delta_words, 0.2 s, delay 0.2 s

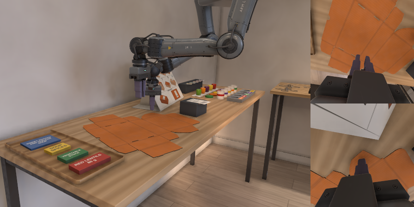R -12 361 1350, 0 100 0, 99 0 11, 0. L -62 232 1086, 1 100 0, 51 0 86, 15. Base. Camera 402, 0 24 97, 100 -2 0

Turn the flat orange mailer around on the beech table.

R down 10 tipaway 0 L right 4 down 42 near 30 cw 17 close 15 B500500500
